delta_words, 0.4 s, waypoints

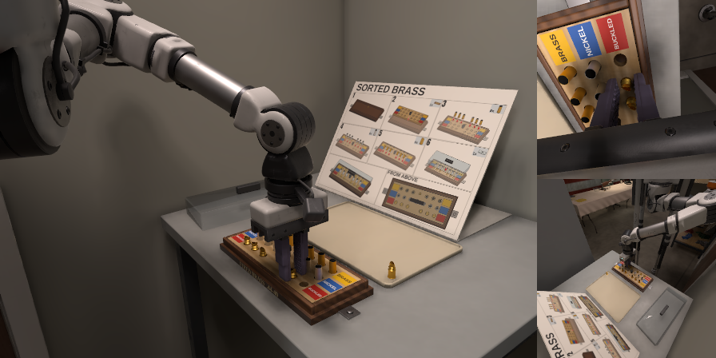R 17 335 555, 0 100 0, -84 0 -54, 19. Base. Camera 374, -2 32 95, 100 6 0

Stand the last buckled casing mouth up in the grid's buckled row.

R right 22 up 34 away 2 tipaway 0 B499500500
